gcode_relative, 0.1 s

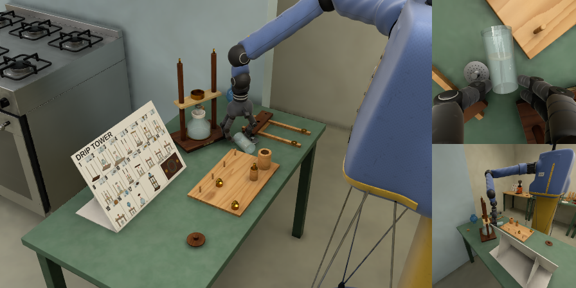R 688 -323 36, 0 0 -100, 72 69 0, 50, tips 0 -34 178, 15 34 178, -15 43 178. Base. Camera 11 1191 1136, 38 -73 -57, -89 -46 0

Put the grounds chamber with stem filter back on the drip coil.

G91 G1 X0.0 Y0.0 Z0.0 A0.0 B0.0 C0.0 S34.7
